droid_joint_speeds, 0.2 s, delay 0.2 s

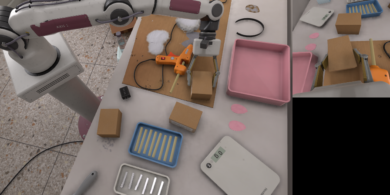R joints 26 85 27 138 -84 -64, 545 -457 42, -45 -52 -72, -75 66 0, 89. Camera 213 -686 721, 13 41 -90, 83 -54 -13

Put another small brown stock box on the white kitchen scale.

[-0.02, -0.46, 0.61, -0.02, -0.01, 0.12, 0.38]
